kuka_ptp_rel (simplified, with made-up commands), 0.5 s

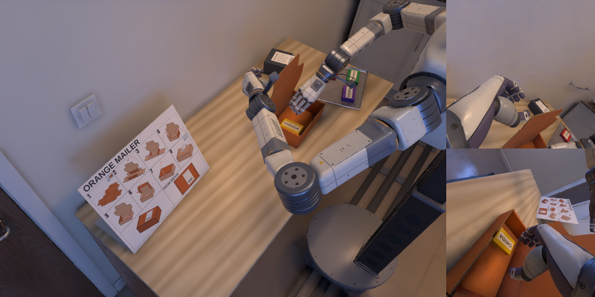R joints 64 38 -98 112 50 -35 -17, 448 -10 109, 37 3 -93, -9 100 0, 64, tips 15 7 124, 21 86 125, 4 86 125, -13 86 121, -28 90 109. L joints 49 67 -67 111 123 -8 16, 544 146 311, 5 -92 -39, -99 1 -13, 29, tips 15 -25 125, 21 -69 125, 4 -69 125, -13 -70 122, -27 -72 109. Torso joints 845. Base. Camera 52 971 1103, 40 -48 -78, -77 -64 0

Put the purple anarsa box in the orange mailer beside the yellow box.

R: PTP_REL {A1 5.33, A2 15.18, A3 -6.24, A4 1.97, A5 12.95, A6 8.87, A7 -14.05}
R: GRIP(64.3)
L: PTP_REL {A1 -0.16, A2 0.06, A3 0.29, A4 -0.01, A5 0.17, A6 -0.16, A7 -0.13}
L: GRIP(29.1)
SET_torso({t1 -0.8})
